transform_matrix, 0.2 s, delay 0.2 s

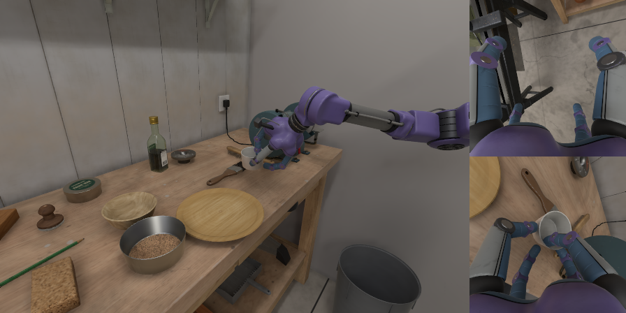R 608 -572 97, 57 -37 -74, -39 -91 16, 59, tips 0 -40 180, 0 0 170, 0 39 180, -37 0 179. L 466 413 332, 41 15 -90, 15 -98 -9, 195, tips 0 110 179, 110 0 179, 0 -110 179, -110 0 179. Camera 565 177 402, 16 -91 -38, -98 -18 1
right matrix: 0.726 -0.392 0.565 0.608 -0.201 -0.907 -0.371 -0.572 0.658 0.156 -0.737 0.097; gripper: 0.059; thumb: 0.000 -0.040 0.180; index: 0.000 0.000 0.170; middle: 0.000 0.039 0.180; ring: -0.037 0.000 0.179
left matrix: 0.900 0.152 0.408 0.466 0.098 -0.984 0.149 0.413 0.424 -0.095 -0.901 0.332; gripper: 0.195; thumb: 0.000 0.110 0.179; index: 0.110 0.000 0.179; middle: 0.000 -0.110 0.179; ring: -0.110 0.000 0.179

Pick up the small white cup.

right matrix: 0.911 -0.032 0.411 0.635 0.156 -0.896 -0.417 -0.536 0.381 0.444 -0.811 0.145; gripper: 0.044; thumb: 0.000 -0.033 0.178; index: -0.013 0.002 0.159; middle: 0.004 0.026 0.175; ring: -0.038 0.000 0.179
left matrix: 0.900 0.151 0.408 0.467 0.098 -0.984 0.148 0.413 0.424 -0.094 -0.901 0.332
